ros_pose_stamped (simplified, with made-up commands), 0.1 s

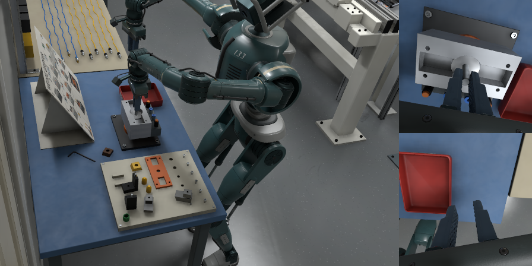R 392 -341 164, 1 0 -100, 29 -96 0, 24. L 449 -41 108, 0 0 -100, 0 -100 0, 11. Base. Camera 821 1250 1155, -34 -68 -65, -93 34 13
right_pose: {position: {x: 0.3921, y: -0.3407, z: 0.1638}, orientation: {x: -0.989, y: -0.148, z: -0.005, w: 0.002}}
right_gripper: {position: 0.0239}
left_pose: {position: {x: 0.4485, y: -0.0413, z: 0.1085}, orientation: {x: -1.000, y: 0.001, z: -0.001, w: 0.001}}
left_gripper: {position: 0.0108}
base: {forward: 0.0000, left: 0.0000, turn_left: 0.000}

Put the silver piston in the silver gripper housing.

right_pose: {position: {x: 0.3922, y: -0.3407, z: 0.1635}, orientation: {x: -0.989, y: -0.148, z: -0.005, w: 0.002}}
left_pose: {position: {x: 0.4486, y: -0.0413, z: 0.0926}, orientation: {x: -1.000, y: 0.001, z: -0.002, w: 0.001}}
left_gripper: {position: 0.0000}
base: {forward: -0.0001, left: 0.0000, turn_left: 0.000}
